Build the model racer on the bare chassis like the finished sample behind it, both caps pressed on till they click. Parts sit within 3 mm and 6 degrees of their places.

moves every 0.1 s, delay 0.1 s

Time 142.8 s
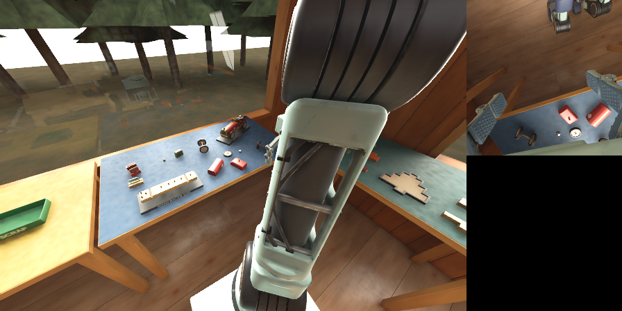C541 R550603366500600500411500455138e522505287

hold
B504500501
B514499503
B528499506
B541499509
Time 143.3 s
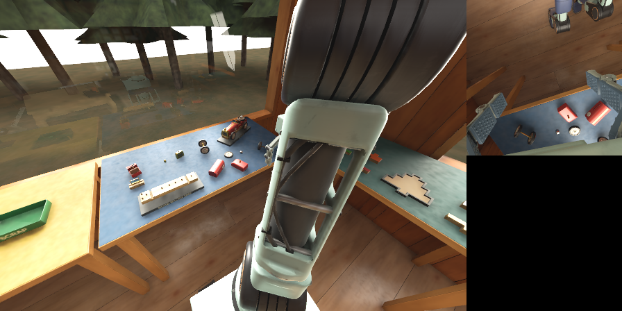C541 R550603366500600501411500455138e522505287

B552499512
B559498513
B561498513
B560498513
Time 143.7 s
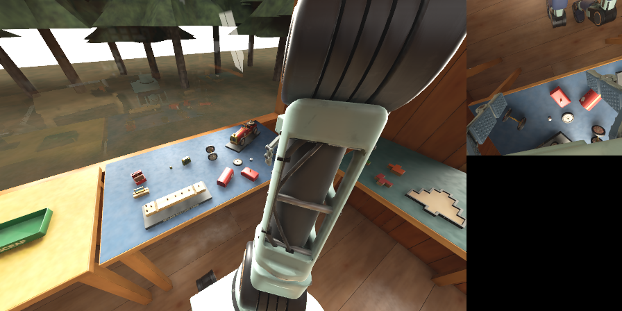C541 R550603366500600500411500455138e522505287

B556499512
B548499511
B537499509
B524499506
